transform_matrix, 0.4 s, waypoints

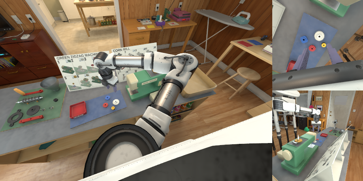R 656 30 180, 1 1 -100, -70 -71 -1, 51. Base. Camera 241 -21 671, 57 -17 -80, -29 -96 0
matrix: 0.710 -0.705 0.005 0.656 -0.705 -0.710 0.006 0.030 0.000 -0.008 -1.000 0.180; gripper: 0.051
base: 0.000 0.000 0.000

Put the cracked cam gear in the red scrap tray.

matrix: 0.627 -0.779 0.006 0.679 -0.779 -0.627 0.001 -0.102 0.003 -0.006 -1.000 0.254
